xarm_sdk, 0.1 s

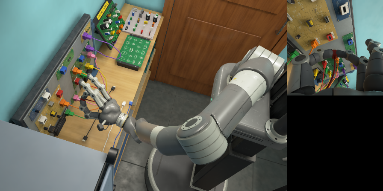R 658 190 1102, 99 -13 11, -15 -38 91, 5, tips 0 -17 157, 30 95 176, 0 11 159, -30 95 176. Base. Camera 342 651 1946, 8 -56 -83, -95 -31 11
arm.set_servo_cartesian([657.7, 190.5, 1102.4, 83.0, -23.3, 85.2])
arm.set_gripper_position(29)
arm.move_thumb(0.0, -17.2, 157.0)
arm.move_index(30.3, 94.8, 176.1)
arm.move_middle(0.0, 11.4, 159.2)
arm.move_ring(-30.3, 94.8, 176.1)
base.move(0.0, 0.0, 0.0)

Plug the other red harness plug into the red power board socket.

arm.set_servo_cartesian([667.1, 198.3, 1098.8, 85.8, -10.6, 82.9])
arm.set_gripper_position(0)
arm.move_thumb(0.0, 1.8, 144.7)
arm.move_index(30.3, 95.6, 176.2)
arm.move_middle(0.0, -19.7, 136.2)
arm.move_ring(-30.3, 94.6, 175.6)
base.move(0.2, 0.0, 0.0)
